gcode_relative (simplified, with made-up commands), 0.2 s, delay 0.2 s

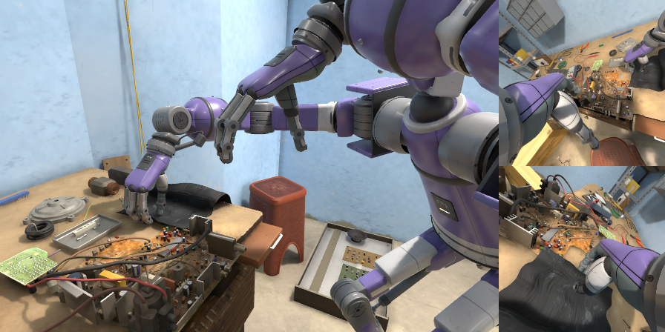R 674 -196 15, 0 0 -100, 71 70 0, 20, tips 15 27 124, 21 63 126, 4 63 126, -13 61 122. L 505 43 232, 0 0 -100, -100 0 0, 96, tips 15 12 123, 21 -106 124, 4 -106 125, -13 -107 122. Camera 649 414 353, -29 -89 -35, -95 31 2

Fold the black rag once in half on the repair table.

T1 G91 G1 X-1.9 Y-1.9 Z0.0 A0.0 B0.0 C0.0 S6.3
T1 M100 (thumb) 0.0 2.2 0.0
T1 M100 (index) 0.0 -3.3 0.1
T1 M100 (middle) 0.0 -3.7 0.0
T1 M100 (ring) 0.0 -3.6 0.0
